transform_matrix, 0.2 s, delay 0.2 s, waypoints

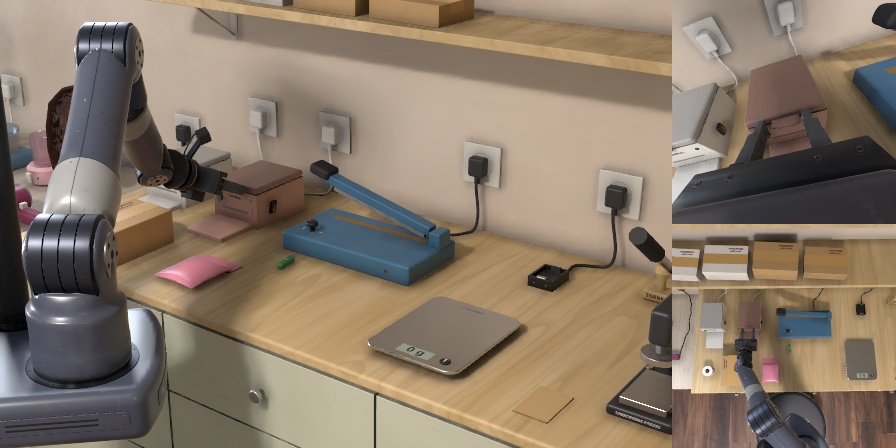R 294 640 86, 63 63 -46, 71 -71 1, 50. Camera 267 -1417 823, 11 92 -37, 99 -12 -1
matrix: 0.317 0.708 0.631 0.294 0.332 -0.706 0.626 0.640 0.888 0.011 -0.459 0.086; gripper: 0.050

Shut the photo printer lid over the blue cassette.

matrix: 0.321 0.706 0.631 0.289 0.330 -0.708 0.624 0.633 0.888 0.008 -0.461 0.097; gripper: 0.054
